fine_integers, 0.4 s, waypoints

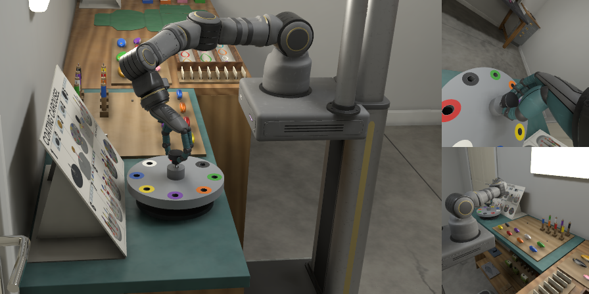R 402 399 122, 0 0 -100, -69 72 -1, 28, tips 13 17 104, 18 59 106, 4 57 105. Base. Camera 529 1759 785, -15 -89 -43, -99 14 5
40241,39947,12166,-11762,29098,-68,2843,1263,1699,10434,1839,5874,10554,353,5729,10545,0,0,0

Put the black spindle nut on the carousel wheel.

40225,39974,11592,-11750,29090,-63,1414,1379,3388,10040,1753,4663,10233,316,5229,10314,9,0,-3
